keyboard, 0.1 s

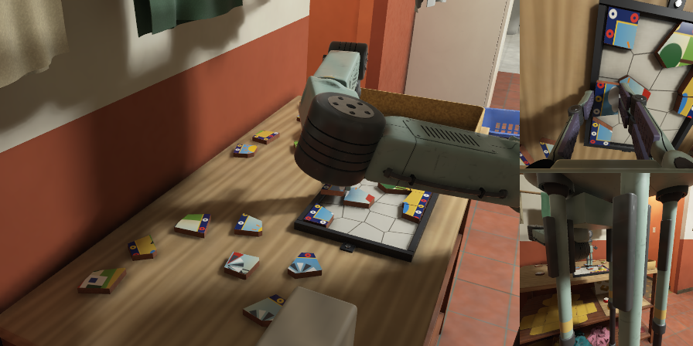R 163 508 943, 0 100 0, 95 0 -32, 40. Base. Camera 560, 0 47 88, 100 0 0

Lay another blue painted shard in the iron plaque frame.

> f2 x6
